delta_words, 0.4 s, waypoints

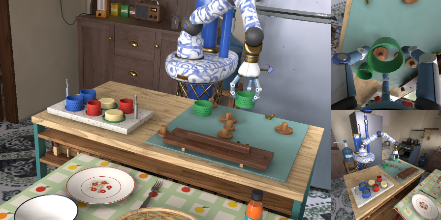R 373 560 1596, 0 100 0, -42 0 -91, 77, tips 0 -48 147, 40 24 146, -40 23 146. Base. Camera 698, 2 38 93, 100 -6 0

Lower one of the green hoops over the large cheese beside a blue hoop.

R left 149 up 2 away 16 tipaway 0 close 14t500519496i477485493m523487493 B500500500
